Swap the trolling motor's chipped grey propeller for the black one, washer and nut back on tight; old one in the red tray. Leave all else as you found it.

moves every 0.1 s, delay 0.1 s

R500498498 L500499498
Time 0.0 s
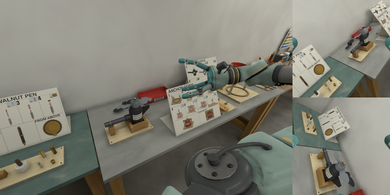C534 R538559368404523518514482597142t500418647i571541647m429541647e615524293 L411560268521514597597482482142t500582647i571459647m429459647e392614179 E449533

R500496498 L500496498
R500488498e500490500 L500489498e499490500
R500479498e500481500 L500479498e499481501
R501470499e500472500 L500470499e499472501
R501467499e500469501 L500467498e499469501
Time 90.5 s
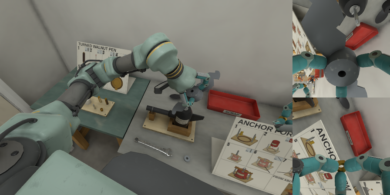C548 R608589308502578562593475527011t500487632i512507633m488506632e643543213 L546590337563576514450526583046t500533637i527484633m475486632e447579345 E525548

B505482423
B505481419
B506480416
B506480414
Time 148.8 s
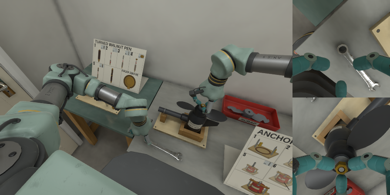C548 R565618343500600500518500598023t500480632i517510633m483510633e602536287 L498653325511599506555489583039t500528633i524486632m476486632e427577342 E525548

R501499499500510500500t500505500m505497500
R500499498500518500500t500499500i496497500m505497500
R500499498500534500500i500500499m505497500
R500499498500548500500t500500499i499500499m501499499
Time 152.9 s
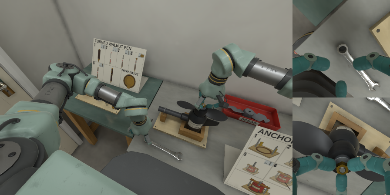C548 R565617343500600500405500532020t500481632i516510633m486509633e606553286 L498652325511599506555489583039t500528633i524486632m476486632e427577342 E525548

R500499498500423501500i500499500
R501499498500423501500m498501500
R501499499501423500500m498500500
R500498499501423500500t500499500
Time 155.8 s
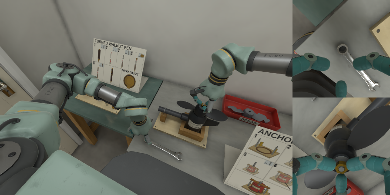C548 R565617343500600500517500599018t500483632i515508632m485509632e602535287 L498652325511599506555489583039t500528633i524486632m476486632e427576342 E525548

R501499499500534500500t500498500i501500500m504497500
R501499499500548500500m504497500
R501499499500562500500t500501499i497499498m502499498
R500499498500570500500t500506497i493496496m504497496
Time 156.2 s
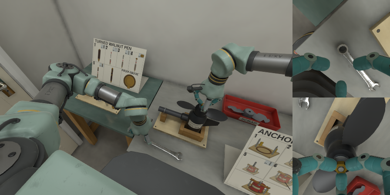C548 R565617343500600500546500589016t500483633i515508633m488507633e602536287 L498652326511599506555489583039t500528633i524486632m476486632e427577342 E525548

R500499498501575500500t500509496i490495494m506495494
R500499498501576500500e503510500
R500498498501577500500i493495495m507495494
R501499498500577500500
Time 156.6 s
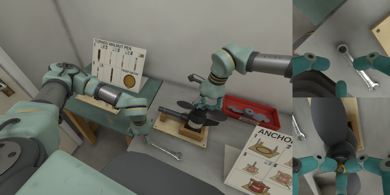C548 R565617343500600500596500528013t500484632i512508631m488507632e603537287 L498652325511599506555489583039t500528633i524486632m476486632e427576342 E525548

R501499499500577500500i494494496m508495494
R501499499500577500500
R501499499500577500500
R501499499500577500500
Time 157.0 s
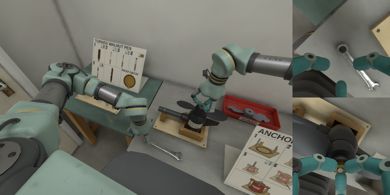C548 R565617343500600500589500454012t500485632i511507631m488506632e604540286 L498651326511599506555489583039t500528633i524486632m476486632e427576342 E525548

R501499499500576500500
R501499499500577500500e501512501
R501499499500577499500i495494496
R501499499500577500500
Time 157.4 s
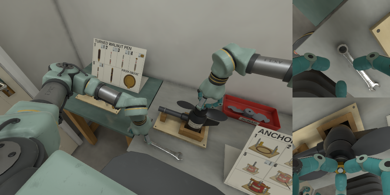C548 R565617343500600500511500401012t500485632i511507631m487507632e605543286 L498651326511599506555489583039t500528633i524486632m476486632e427576342 E525548

R501499499500577500500
R502499500500577500500
R502499499500577500500
R502499499500576500500e500517502
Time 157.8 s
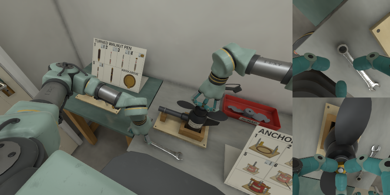C548 R564616343500600500440500420012t500485632i512507632m488507632e606546286 L498651326511599506555489583039t500528633i524486632m476486632e427576342 E525548

R502499499500577499500
R502499499500577500500
R502499499500577500500
R502499499500575500500
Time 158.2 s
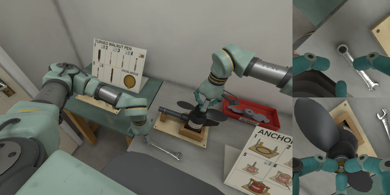C548 R564617343500600500400500505012t500486632i512507632m488507632e606552286 L499652326511599506555489583039t500528633i524486632m476486632e427577342 E525548

R502499499500568500500
R502499499500557499500
R502499498500537500500
R502499498500519500500
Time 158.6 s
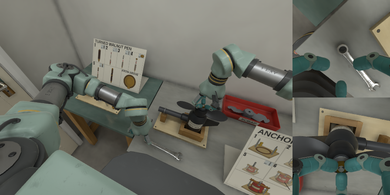C548 R565617343500600500428500569012t500486632i513507632m489507632e606556286 L498652326511599506555489583039t500528633i524486632m476486632e427577342 E525548

Ri494493495m507494494
hold
hold
R501499498500492500500t500504497i495495496m505496496
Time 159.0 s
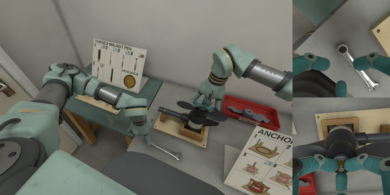C548 R565617343500600500447500585012t500486632i513507632m489507632e607557286 L498652325511599506555489583039t500528633i524486632m476486632e427577342 E525548

R501499498500482500500t500501499i498498499m502498499
R501500498500465500500t500499500i500501500m499501500
R501500498500451500500t500497500i502501500m498502500
R501500498500437500500t500496500i503502500m497502500
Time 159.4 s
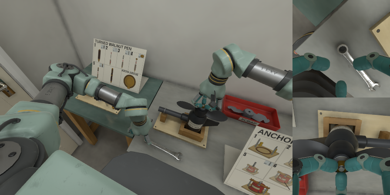C548 R565617343500600500430500571013t500485632i513508633m488507632e606556286 L498652326511599506555489583039t500528633i524486632m476486632e427577342 E525548

R501500498500429500500t500496500i504501500m496502500
R501499498500425500500m497502500
R500498498501423500500
R500498498501423500500
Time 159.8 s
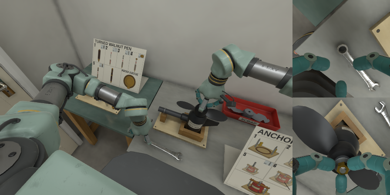C548 R565617343500600499400500500022t500481632i517509633m484509632e606552286 L498652325511599506555489583039t500528633i524486632m476486632e427577342 E525548

R500498498500423500500
R500499498500423500500t500500501i500501500m499500501
R500498499500423500500
R500499499500423500500
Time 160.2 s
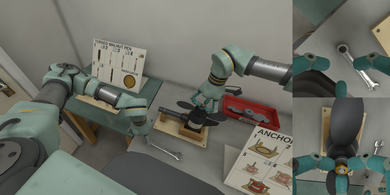C548 R565617343500600500436500423023t500481632i517509633m484510632e605547286 L498652325511599506555489583039t500528633i524486632m476486632e427577342 E525548

R500498499500423500500
R501499498500423500500
R501498498500423500500
R500499498500423501500
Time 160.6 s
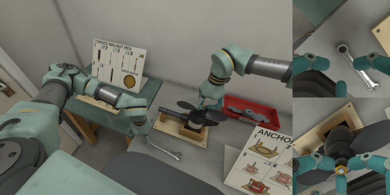C548 R565617343500600500517500401023t500481633i517510633m483510633e605543286 L498652325511599506555489583039t500528633i524486632m476486632e427577342 E525548

R500499498500423500500
R500498499500423500500
R501498498500423500500
R500498498500423500500
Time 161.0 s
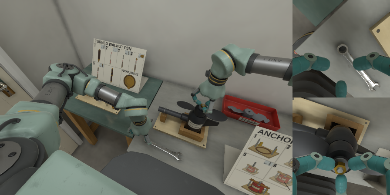C548 R565617343500600500587500450023t500481633i517510633m483510633e604540286 L498652325511599506555489583039t500528633i524486632m476486632e427577342 E525548

R501499498500423500500
R500499498500423500500
R500499498500423500500
R500499498500423500500
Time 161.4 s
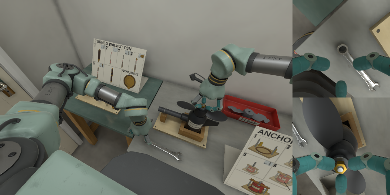C548 R565617343500600500594500534023t500481633i517510633m483510633e603538287 L498652325511599506555489583039t500528633i524486632m476486632e427577342 E525548

R500498499500425501500
R501498498500432500500
R501499499500444500500
R500499498500463500500
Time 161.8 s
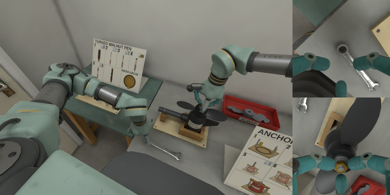C548 R565617343500600500539500592023t500481633i517510633m483510633e602536287 L498652325511599506555489583039t500528633i524486632m476486632e427577342 E525548

R500499498
hold
hold
R501499498500500500500
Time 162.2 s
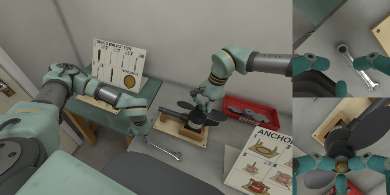C548 R565617343500600500516500599023t500481633i517510633m483510633e602535287 L498652325511599506555489583039t500528633i524486632m476486632e427577342 E525548

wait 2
R500499499500501500500t500505500i496497500m505498500 L504508499499500501500
R500499499500503500500 L507519500499500503500
R500499499500509500500t500505500i496497500m505497500 L511532501497501507500
R501499499500518500500t500499500i495498500m505497500 L512540502496501509500
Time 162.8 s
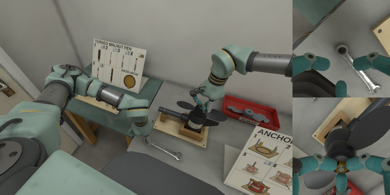C548 R565617343500600500517500598016t500484633i515508633m487508633e602535287 L500656326509599504555491583039t500528633i524486632m476486632e428578342 E525548

R501499499500534500500i500500499m502498500 L510541501496501508500
R501499498500549500500t500503498i496498497m503498497 L507538500497500506500
R500499498500562500500t500507496i493497495m505497495e502509500 L503529499
R499498498501570500500t500509495i491495494m507495494 L501521499500500501500
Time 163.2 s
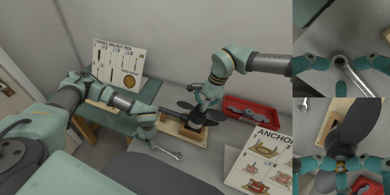C548 R565617343500600500546500589014t500483633i514507633m489507633e602536287 L502668326501600500557499582039t500528633i524486632m476486632e437585342 E525548

R500498498501575500500 L500512499
R500498499500577500500t500507496
R500499499500577500500
R500499499500577500500
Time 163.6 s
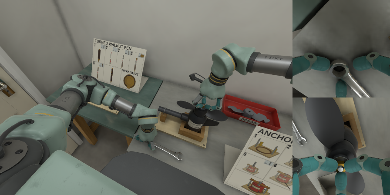C548 R565617343500600500596500527012t500485633i512507632m489506632e603538287 L502673326500600500557500582039t500528633i524486632m476486632e439588341 E525548

R500499499500577500500
R501499499500577500500
R501499500500577500500
R501499500500577500500i494494495m508496494
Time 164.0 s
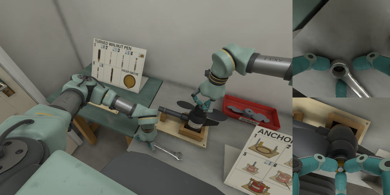C548 R564617343500600500576500435012t500485632i512507632m489506632e604540287 L502673327500600500557500582039t500528632i524486632m476486632e439589341 E525548

R501499500500577499500
R501499499500577500500
R502499499500577500500
R502499499500577500500
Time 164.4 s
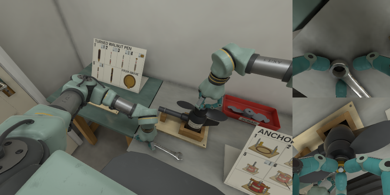C548 R564617343500600500500500400011t500486632i511507632m488507633e605543287 L503673327500600500557500582039t500528632i524486632m476486632e439589341 E525548

R502499499500577500500e501515501
R502499499500577499500
R502500499500577500500
R502500499500575500500
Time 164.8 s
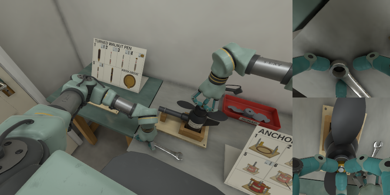C548 R564616343500600500431500428011t500486632i512507632m488507633e606546286 L503673327500600500557500582039t500528632i524486632m476486632e439588341 E525548

R502500499500568500500
R502499499500557500500
R502499499500537500500
R502500498500520500500
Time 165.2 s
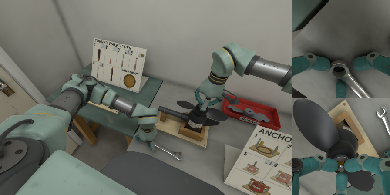C548 R564616343500600500400500498012t500486632i512507632m489507633e606549286 L503673327500600500557500582039t500528632i524486632m476486632e439588341 E525548

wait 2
Rm507492493
hold
Rt500503498i495497498m504496497 Lt500493500i496502500m504502500
R502499497t500501500i499500500m501500500
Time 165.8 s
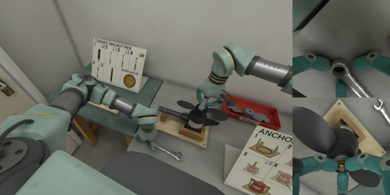C548 R564616343500600500401500515013t500486632i514506632m490509632e606550286 L502673326500600500557500583039t500528632i524486632m476486632e439588341 E525548

Rt500498500i501501500m499501500 Lm504502500
R501498498t500497500i503501500m497501500 Lt500497500i496502500m504503500
R501492498500498500500t500495500i504502500m496502500 Lt500498500i496502500m504503500
R500482497501497500500t500494500i505503500m493503500 Lt500501500i501500500m499500500
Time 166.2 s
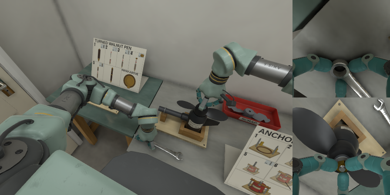C548 R565616343500600500401500515014t500485632i515507633m489510633e606550286 L502673326500600500557500582029t500521632i520488632m480488632e439588341 E525548

R500475496502487501500t500495500i503503500m494502500 Lt500497497i493504496m506504496
R501475493505473502500m495500500 Lt500491493i486508490m514509490
R502480491508459502500 Lt500486491i480511485m519512485
R503486490511450502500 Li483510487m515510489
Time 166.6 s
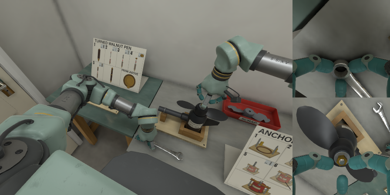C548 R565610342499600502400499504027t500478632i519510633m482512633e607546284 L502673326500600500557500582023t500521631i517490631m485490630e438588341 E525548

R502489490512446501500 Lt500484491i482511487m513512490
R502491490513445500500 Li483512487m512512491
R502492491514445498500 L500493499t500484490
R502493491514445496500 L500482499m511513490
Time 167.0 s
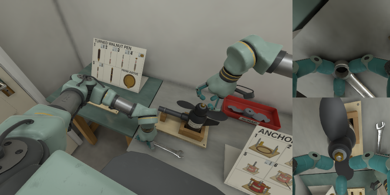C548 R565606340494599511411500455028t500478632i519510633m481511633e614544278 L502673326500600500557500582021t500521632i516490631m488489630e438588341 E525548

R501493492515445495500 L500469499
R501494491516446493500 L500459499500499500500
R502494491517447492500 L500448499500494499500e495470509
R502495491518447491500 L500436499500484498500i484513486m512514488e492467508
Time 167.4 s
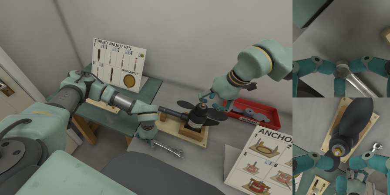C548 R565604338487596523462516409028t500478632i519510633m481511633e620543272 L502665326500600500556500583021t500521633i515490631m487490631e438584343 E525548

R502494491519448489500 L500429498500474496500e489467506
R501495491520448488500 L500429498500467496500e488470505
R501495490521449486500 L502434497500463495500t500483488i485513486m511514488
R501495490521450485500 L505437497499462495500
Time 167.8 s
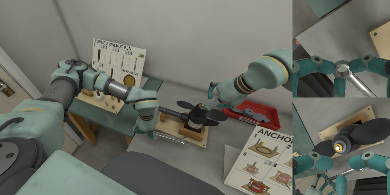C548 R566603336481592534521537410028t500478632i519510633m481511633e626543265 L502645326503600501536498593021t500521633i516490631m488490631e434574345 E525548

R502494490522450483500 L511437494499462495500
R502494490523451482500 L517435491499464495500t500484489i485513487m510515489
R502494489524452481500 L523441489499470496500
R503494488524455480500 L527454488499480497500
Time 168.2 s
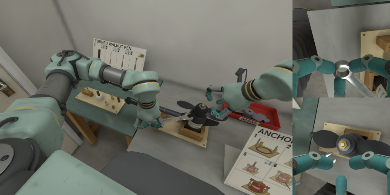C548 R566602334476587542566546441028t500478632i519510633m481511633e630542258 L505627326507600503498498600021t500521633i516491631m487490631e435567347 E525548

R503493487522460482500 L523472489499489498500
R502493486517469485500 L514486493
R501493488512479490500 L505494496
R499495492506489494500 Lt500483488i486513488m509515490
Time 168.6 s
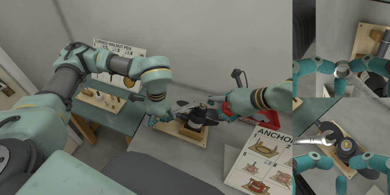C548 R567600330470580552593536498028t500478632i519510633m481511633e634542250 L513612322510599503475499597021t500521633i515491631m487490631e444562349 E525548

hold
hold
R499499499500500500500
hold
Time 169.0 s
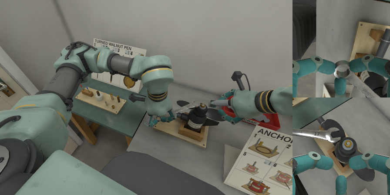C548 R567598328469579553595531509028t500478632i519510633m481511633e635541248 L513612322510599503475499597021t500522633i515491631m487491631e445562349 E525548

hold
hold
Li487513489m508515490
R499499499
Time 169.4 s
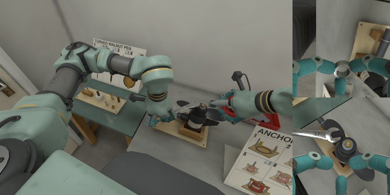C548 R567598328469579553595531509028t500478632i519510633m481511633e635541248 L513612322510599503475499597021t500522633i515491631m487491631e444562349 E525548

L499499500
hold
hold
Lt500482487i488513489m507516490
hold
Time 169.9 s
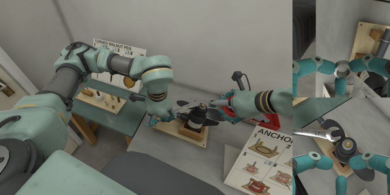C548 R567599328469579553595531509028t500478632i519510633m481511633e635542248 L513612322510599503475499597021t500522633i515491631m487491631e444562349 E525548

L499499499
L501502499501503499500
L503506500501506498500i489513490
L504510501500508498500
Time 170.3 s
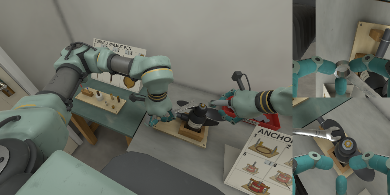C548 R567599328469579553595531509028t500478632i519510633m481511633e635542248 L513613322510599504476499597021t500522633i515491631m486491632e444562349 E525548

L505511501500509498500
L505509501t500482486i490514490m506516490
L505506501
L504503501
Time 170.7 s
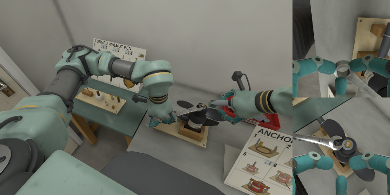C548 R567599328469579553595531509028t500478632i519510633m481511633e635542248 L515616323512599502485500599021t500522633i515491631m486492632e444564348 E525548

L503501502
L503500502
L504500503
L507500504
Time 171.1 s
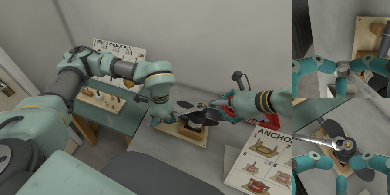C548 R567598328469579553595531509028t500478632i519510633m481511633e635542248 L516617324512599502485500599021t500522633i516492631m486492632e445565348 E525548

L510499506m506515491
L514498507
L516498508
L516497507t500483490i481509486m515510486
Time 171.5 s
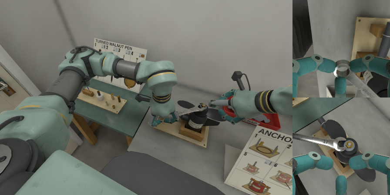C548 R568598328469579553595530509028t500478632i519510633m481511633e636542248 L518618325511599502484500599021t500522632i517492631m488491631e447565349 E525548

L516497506
hold
hold
hold
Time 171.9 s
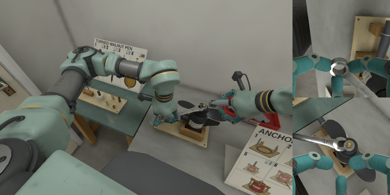C548 R568598329469579553595531509028t500478632i519510633m481511633e637542248 L520618326511599502484500599020t500519631i521489632m495490629e449565349 E525548

hold
L505494500
L501492495500500499500
L497490491500499499500
